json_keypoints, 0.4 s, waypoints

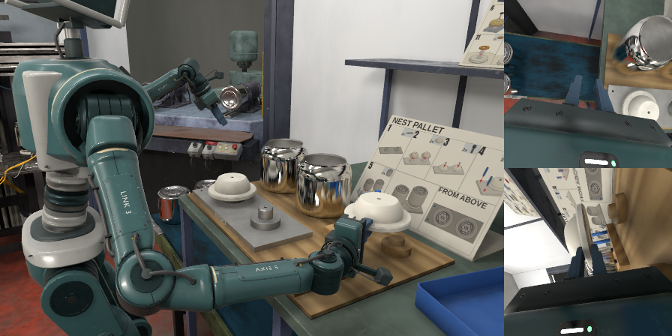R 526 -428 109, 89 45 1, 1 0 -100, 14. L 502 269 218, 52 -6 -85, -11 -99 1, 24. Base. Camera -56 -995 497, 45 84 -31, 88 -47 0
{"right": {"points": [419.2, -482.3, 108.4, 526.3, -428.5, 126.4, 526.6, -428.4, 92.5]}, "left": {"points": [439.4, 276.8, 320.4, 499.7, 247.7, 218.5, 504.4, 291.2, 218.2]}, "base": [0.0, 0.0, 0.000]}

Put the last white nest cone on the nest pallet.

{"right": {"points": [334.2, -471.7, 110.8, 432.1, -402.8, 123.8, 432.5, -402.5, 103.6]}, "left": {"points": [438.8, 277.0, 320.5, 499.2, 248.0, 218.6, 503.9, 291.4, 218.3]}, "base": [-0.1, -0.1, 0.000]}
